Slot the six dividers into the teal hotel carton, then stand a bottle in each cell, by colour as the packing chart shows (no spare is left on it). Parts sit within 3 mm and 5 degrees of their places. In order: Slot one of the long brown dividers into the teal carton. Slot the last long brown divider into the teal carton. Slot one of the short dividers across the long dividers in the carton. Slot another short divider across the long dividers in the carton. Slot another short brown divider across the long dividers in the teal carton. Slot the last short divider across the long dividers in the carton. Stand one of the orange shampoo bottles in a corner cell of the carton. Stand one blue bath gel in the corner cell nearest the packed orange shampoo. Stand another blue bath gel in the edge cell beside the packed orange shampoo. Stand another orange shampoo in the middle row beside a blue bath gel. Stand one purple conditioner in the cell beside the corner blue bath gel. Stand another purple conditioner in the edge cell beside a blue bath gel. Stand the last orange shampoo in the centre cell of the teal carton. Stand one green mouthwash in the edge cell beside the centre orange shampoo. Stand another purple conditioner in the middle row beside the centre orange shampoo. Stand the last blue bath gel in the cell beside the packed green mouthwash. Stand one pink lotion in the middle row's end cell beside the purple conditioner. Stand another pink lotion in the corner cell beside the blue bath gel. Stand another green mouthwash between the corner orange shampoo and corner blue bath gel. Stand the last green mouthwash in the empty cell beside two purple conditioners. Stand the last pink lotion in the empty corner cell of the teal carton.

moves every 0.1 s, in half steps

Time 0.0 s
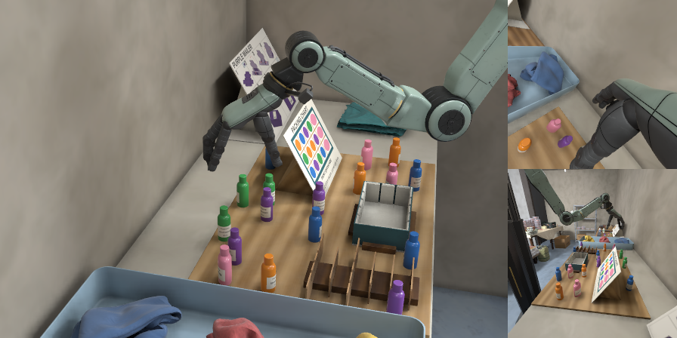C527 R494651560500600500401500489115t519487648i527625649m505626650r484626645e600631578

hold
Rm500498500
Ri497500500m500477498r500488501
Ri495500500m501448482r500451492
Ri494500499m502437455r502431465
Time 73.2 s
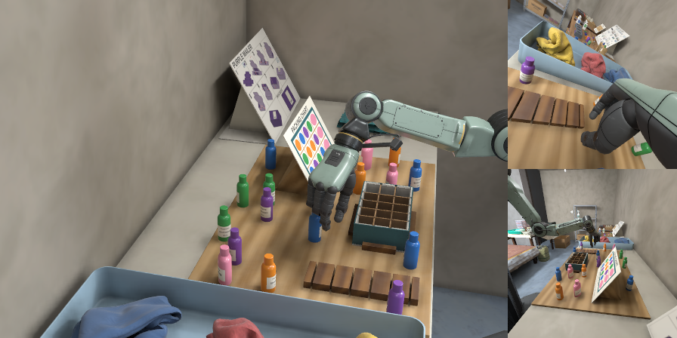C527 R541690564497600494435493424016t519531649i520581650m508553590r487548579e645649592

R414494436502524501500
R414492436501522502500
R414492438501522502500
R414494438502522501500
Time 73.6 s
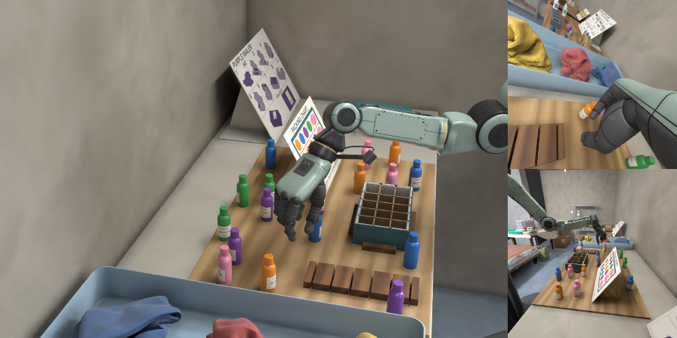C527 R522689550497600495423495436016t519531649i520581650m508553590r487548579e631641585

R419496440501518502500
R428500446501514502500
R447504460501508502500
R465504476
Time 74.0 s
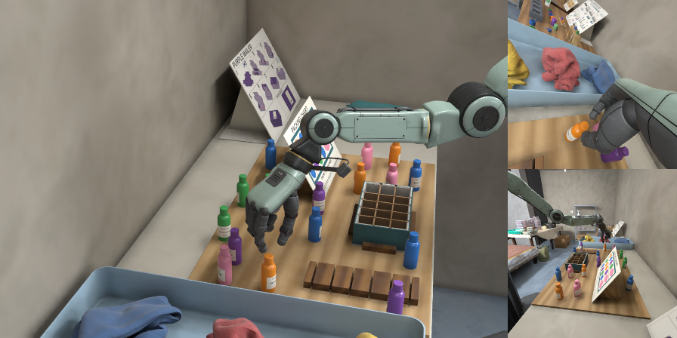C527 R509689540497600497419496442016t519531649i520581650m508553590r487548579e617628578

R484504489499502502500
hold
hold
hold
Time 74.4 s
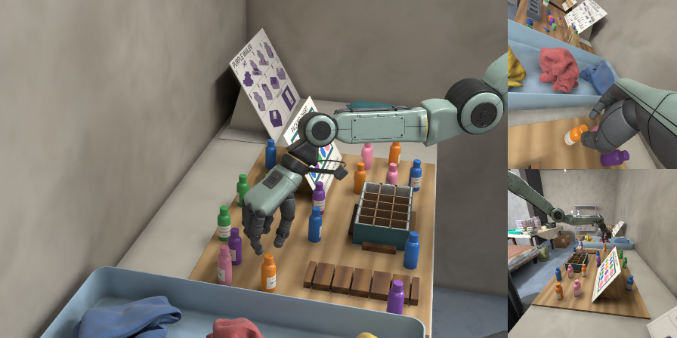C527 R507689539496600497418495443016t519531649i520581650m508553590r487548579e616626577

hold
hold
R499502502
hold
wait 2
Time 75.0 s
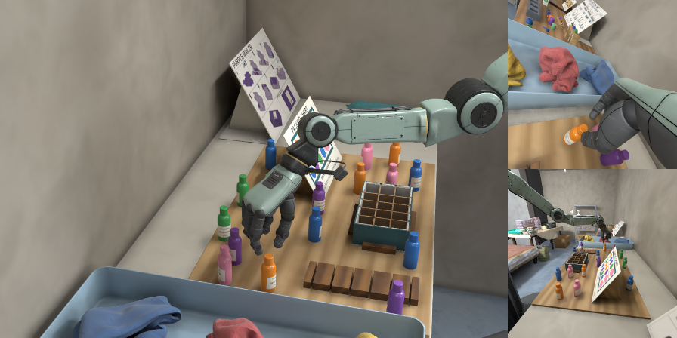C527 R507689539496600497418495443016t519531649i520581650m508553590r487548579e616626577

R500514500
R500528500
R500534500
R498528499499500502500
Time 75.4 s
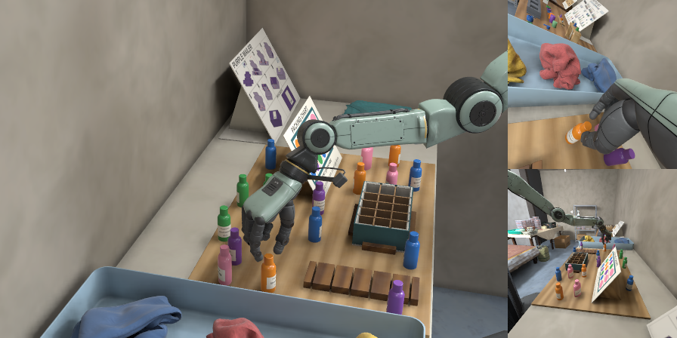C527 R507694539497600497418495443016t519531649i520581650m508553590r487548579e615625577

R500516500
R500506500
hold
Rt500503500i500498500
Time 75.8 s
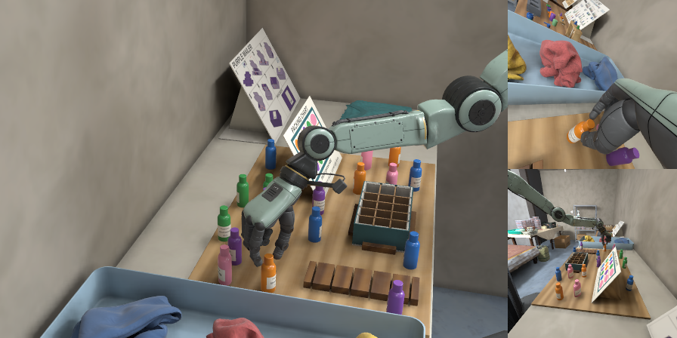C527 R507697539496600496418494443016t519531649i520581650m508553590r487548579e614624577

Rt500506500i500495500
hold
Rt500505500i500495500
Rt500504500i500495500
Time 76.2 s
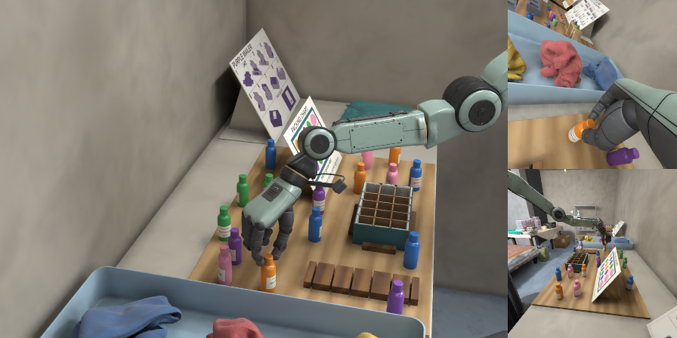C527 R507697539496600496418494443008t519537649i521576650m508553590r487548579e614624577

Rt500504500i501495500
Rt500502499i500498499
Rt501507498i501494498m500500498r500500498
Rt502511496i502489496m500499496r500500496
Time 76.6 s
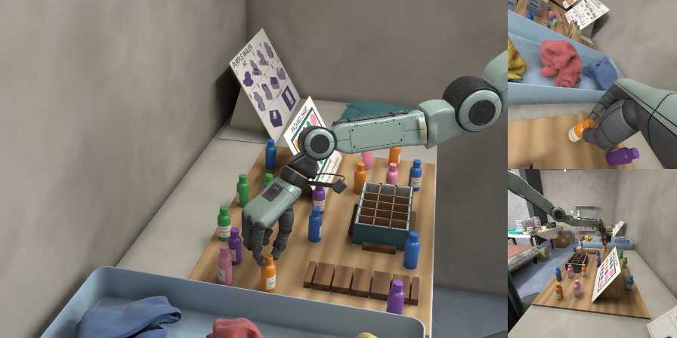C527 R507697539496600496418494443005t519539649i521574650m508553589r487548579e614624577

Rt501512496i502488496
R500496500t501512497m500500496r500500496
R500482500m500500496r500500497
R502466501m500500496r500500497
